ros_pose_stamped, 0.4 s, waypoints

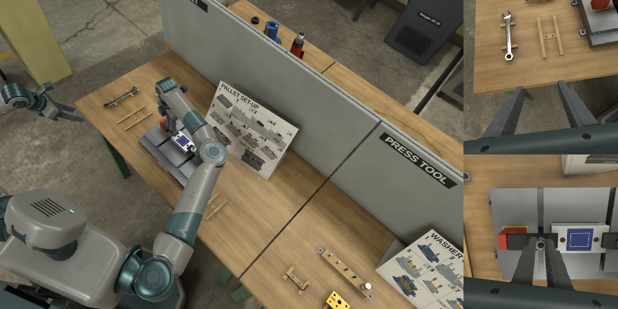R 702 38 119, 0 0 -100, -54 -84 0, 16. L 553 417 181, 48 -22 -85, -42 -91 0, 60. Base. Camera 25 -387 1239, 50 9 -86, 34 -93 10
right_pose: {position: {x: 0.7017, y: 0.0384, z: 0.1190}, orientation: {x: 0.959, y: -0.283, z: 0.000, w: 0.002}}
right_gripper: {position: 0.0162}
left_pose: {position: {x: 0.5533, y: 0.4167, z: 0.1808}, orientation: {x: 0.939, y: -0.206, z: 0.270, w: 0.060}}
left_gripper: {position: 0.0598}
base: {forward: 0.0000, left: 0.0000, turn_left: 0.000}

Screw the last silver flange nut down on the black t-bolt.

right_pose: {position: {x: 0.7026, y: 0.0378, z: 0.1188}, orientation: {x: 0.702, y: -0.712, z: 0.000, w: 0.001}}
right_gripper: {position: 0.0002}
left_pose: {position: {x: 0.5535, y: 0.4164, z: 0.1808}, orientation: {x: 0.939, y: -0.206, z: 0.270, w: 0.060}}
